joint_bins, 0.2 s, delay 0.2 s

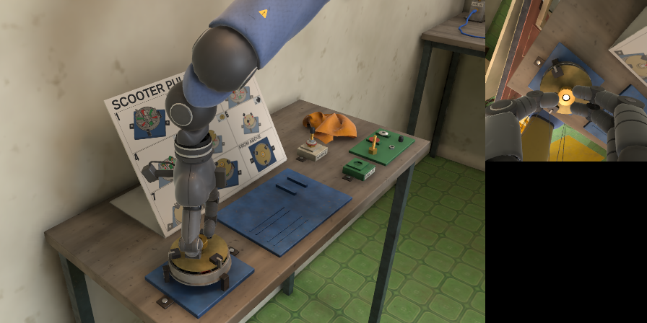R joints 136 -4 -127 104 -41 35 -103, 652 177 85, 0 0 -100, 52 -85 1, 19, tips 0 -23 158, 15 19 160, -15 18 160. Torso joints 538. Base. Camera 194 655 642, 52 -68 -51, -79 -61 1

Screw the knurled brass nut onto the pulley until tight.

120 132 138 127 113 124 199 7 128 128 128 128 128 128 128 128 128 128 128 128 128
